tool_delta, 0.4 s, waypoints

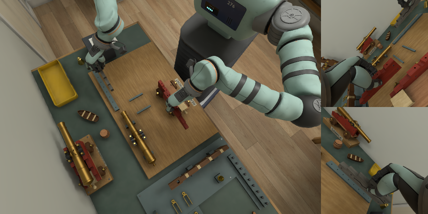R -223 630 375, 0 100 -1, -85 -1 -53, 7, tips 13 28 105, 18 48 106, 4 49 105. L 72 622 217, 1 100 -2, 84 1 54, 8, tips 13 -28 105, 18 -48 105, 3 -49 105. Base. Camera 770, 4 95 32, 100 -4 0

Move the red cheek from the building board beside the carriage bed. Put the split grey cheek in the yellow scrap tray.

R440577505498500501493t501512496i499491497m500496498 L563563500499500500492t501489496i499506498m500504498 B500500500
